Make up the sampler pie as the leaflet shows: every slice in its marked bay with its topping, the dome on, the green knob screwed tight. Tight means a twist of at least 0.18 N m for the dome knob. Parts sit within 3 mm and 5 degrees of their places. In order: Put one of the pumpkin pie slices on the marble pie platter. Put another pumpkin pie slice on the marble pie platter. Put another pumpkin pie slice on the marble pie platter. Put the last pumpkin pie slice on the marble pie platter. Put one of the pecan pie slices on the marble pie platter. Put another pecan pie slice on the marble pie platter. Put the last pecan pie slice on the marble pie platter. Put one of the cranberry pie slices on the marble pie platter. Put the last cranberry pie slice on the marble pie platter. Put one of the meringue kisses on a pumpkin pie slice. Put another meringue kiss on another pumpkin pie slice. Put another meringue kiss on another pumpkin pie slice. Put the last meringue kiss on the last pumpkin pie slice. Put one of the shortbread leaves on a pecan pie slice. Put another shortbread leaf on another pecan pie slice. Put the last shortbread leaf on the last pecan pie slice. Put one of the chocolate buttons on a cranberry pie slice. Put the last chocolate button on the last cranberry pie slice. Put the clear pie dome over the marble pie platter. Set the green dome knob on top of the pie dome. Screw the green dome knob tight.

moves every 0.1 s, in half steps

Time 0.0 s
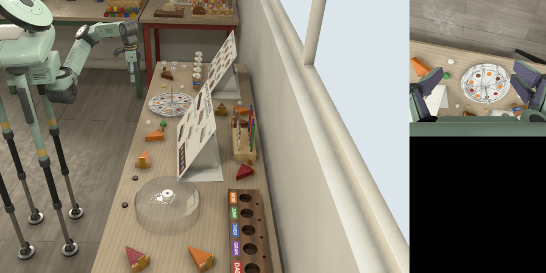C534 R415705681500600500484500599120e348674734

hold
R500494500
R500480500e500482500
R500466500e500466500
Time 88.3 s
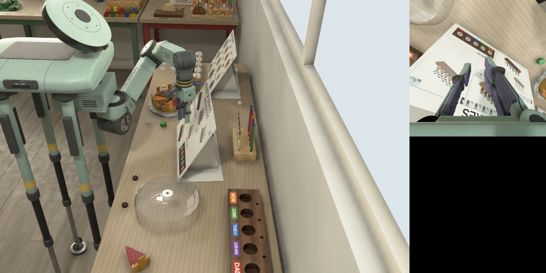C534 R486697570500600501442499582026e448661650

R491504373497496500500e613500424
R487506369497494500500e615506410
R487506371e606510399
R486508373500496500500e596512386
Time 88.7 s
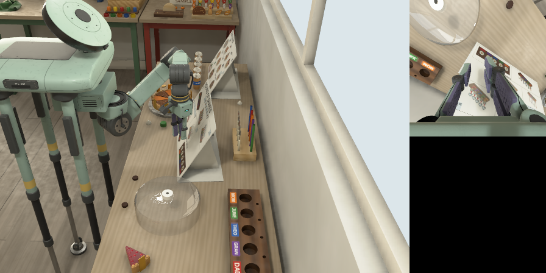C534 R483698542500600501440499580026e472662631

R486508370499494498500e583510378
R484508371497496500500e571516375
R483508369497496500500e554510373
R484512374497496500500e541514373
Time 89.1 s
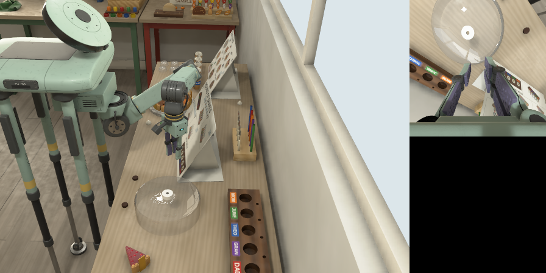C534 R480700513500600501437499578026e487663603

R480516372497496500500e530516371
R477526374497496500500e513508379
R473534382499496498500e499502390
R468544383499496498500
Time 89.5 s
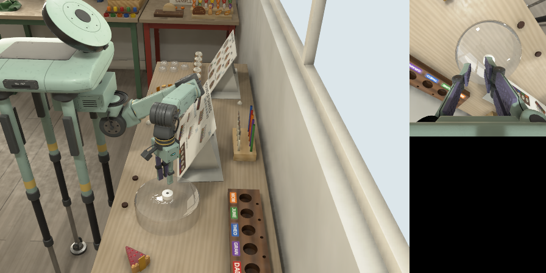C534 R474706487500600502435498576026e491665575

R468552386497496500500
R468558386497496500500
R470558392496496498500
R467560392
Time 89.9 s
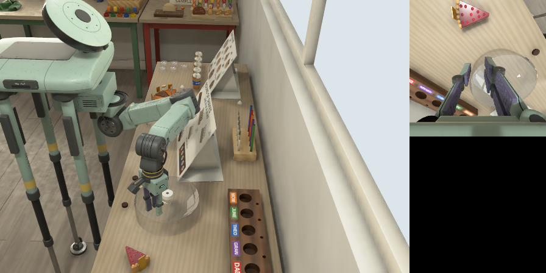C534 R466718462500600501432499574026e487669551

R467562392497498500500
R469560398
R470556405497498500500
R479540430
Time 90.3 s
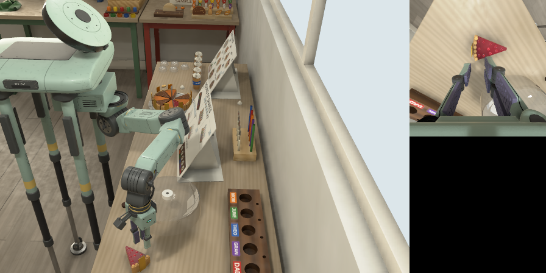C534 R459730441499600501431499573026e479677530

R489528456
R496516478
hold
hold
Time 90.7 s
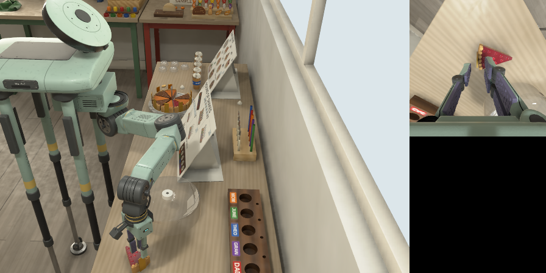C534 R458732436500600500431500573026e476680524

hold
R502500499
hold
R500510500
R500528500
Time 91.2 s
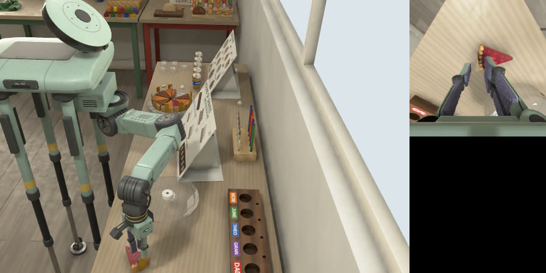C534 R458733436500600500431500573026e476680525

R500540500
R500544500
R500534500
R498518501
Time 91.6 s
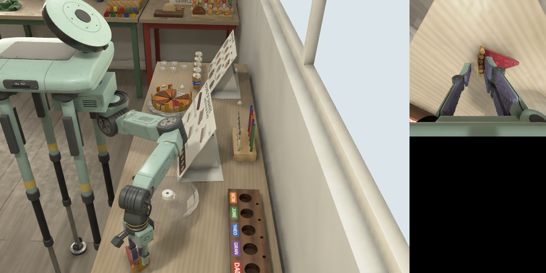C534 R458742436500600500431500573026e477684525

R500510500
hold
hold
R500498500500500500474
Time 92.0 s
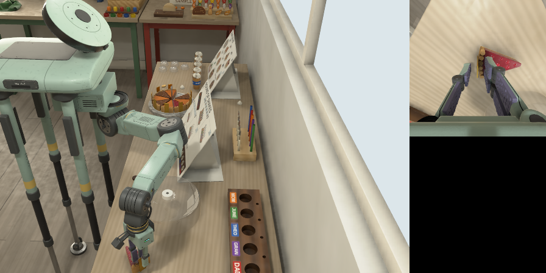C534 R458743436500600500431500573026e478685525

hold
R500500500
hold
hold
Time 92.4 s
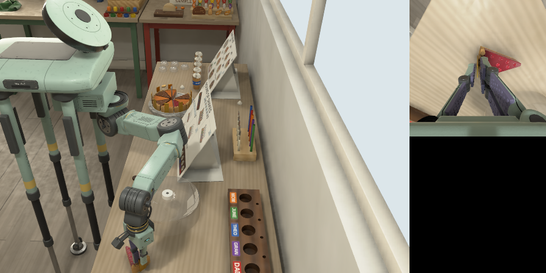C534 R458743436500600500431500573005e478684525

hold
hold
hold
hold
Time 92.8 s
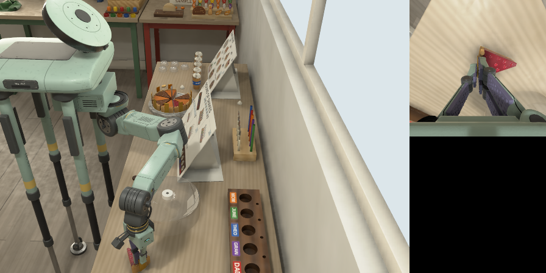C534 R458743436500600500431500573002e478684525

hold
R500480503
R500456507
R507434530500496500500
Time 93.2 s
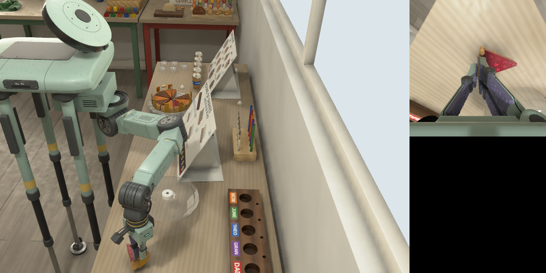C534 R458737438500600500431500573002e477682525

R517422558500492500500
R525424582500490500500
R530432598503488500500
R530442608504486502500e542478594
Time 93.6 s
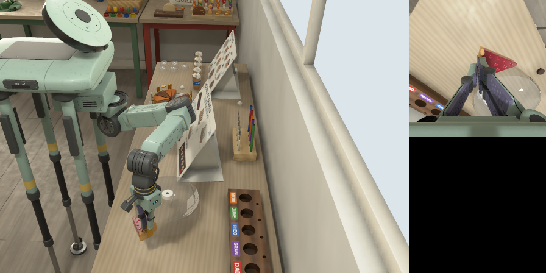C534 R463723453501600499426501568002e484672541

R531446612501484502500e543492598
R532454611501482502500e532488601
R533458616503480500500e523482609
R530464618503480500500
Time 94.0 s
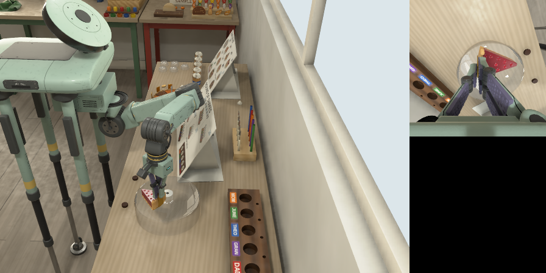C534 R470712478501600499418501557002e491669565

R530470618504480502500
R528474619504480502500
R525476622503478500500
R520482621501478502500
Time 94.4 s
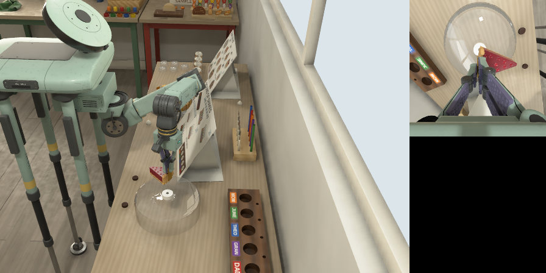C534 R476705508501600499409501541002e492667591

R518486625501476502500
R516488623503476500500
R516488623504476502500e457506618
R515490622502476503500e446508617
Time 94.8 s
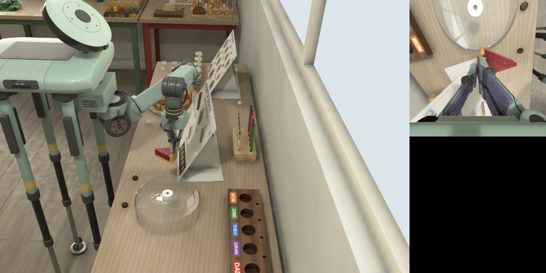C534 R480703535500600500403500524002e485669618

R515490625501474502500e442520615
R513490626501474502500e436526607
R512490624503474500500e415510603
R509492624503474500500e391496598
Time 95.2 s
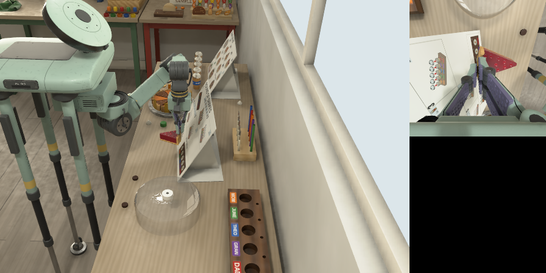C534 R482701562500600500400501505002e469673642

R508494625501474502500e377492589
R506496624501474502500e379498575
R506496616501474502500e377490556
R502496572502484499500e418488528
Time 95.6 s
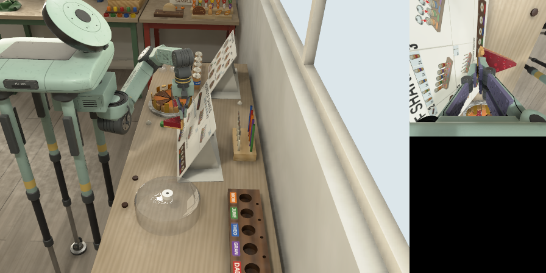C534 R483700588500600499401500486002e442672659

R499498526e469494509
Re497494500
R502500499501500502500
hold
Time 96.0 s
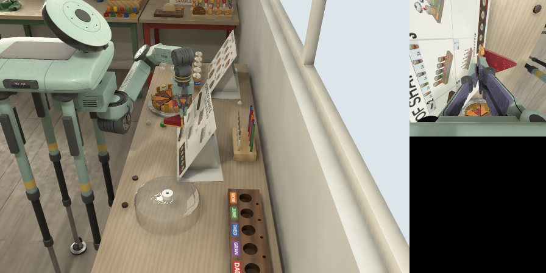C534 R483700589500600501401500485002e438671660

R502498509498498501500
R503498553498488501500e455510517
R505498602500478500500e411506525
R503496626500474500500e396502522
